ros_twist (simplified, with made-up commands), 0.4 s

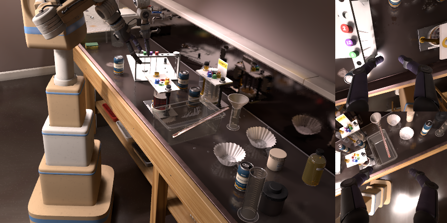R 413 -419 487, 54 17 -82, 3 -98 -18, 84, tips 0 -51 146, 0 50 146. L 449 233 246, 14 2 -99, 15 -99 0, 34, tips 0 25 146, 0 -25 147. Base. Camera 444 -1861 1059, 6 86 -50, 100 -3 7

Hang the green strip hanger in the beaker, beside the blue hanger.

right_twist: {linear: {x: 0.002, y: 0.003, z: 0.000}, angular: {x: -0.01, y: 0.00, z: 0.00}}
right_gripper: {position: 0.084}
right_thumb: {thumb_x: 0.000, thumb_y: 0.000, thumb_z: 0.000}
right_index: {index_x: 0.000, index_y: 0.000, index_z: 0.000}
left_twist: {linear: {x: 0.001, y: 0.002, z: -0.001}, angular: {x: -0.01, y: 0.00, z: 0.00}}
left_gripper: {position: 0.034}
left_thumb: {thumb_x: 0.000, thumb_y: 0.000, thumb_z: 0.000}
left_index: {index_x: 0.000, index_y: 0.000, index_z: 0.000}
cmd_vel: {linear: {x: -0.054, y: 0.104}, angular: {z: 0.019}}
